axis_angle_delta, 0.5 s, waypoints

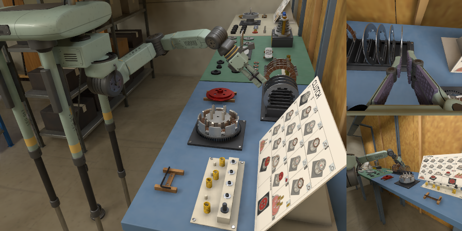R 829 173 157, 72 -4 -69, 1 -100 7, 11. Base. Camera 834 -919 605, -29 82 -49, 95 29 -8

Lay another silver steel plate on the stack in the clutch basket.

position: 0.9 0.6 -0.1; rotation: 0.96 0.26 -0.10 3.8
base: 0.0 0.0 0.0
